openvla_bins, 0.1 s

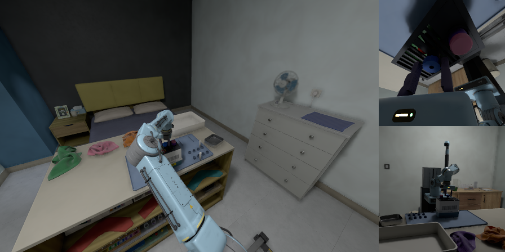R -142 118 858, 0 86 50, 100 0 -1, 41. Base. Camera 729, 0 -86 -50

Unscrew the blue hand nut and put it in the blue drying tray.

128 129 126 128 149 141 145 128 128 128
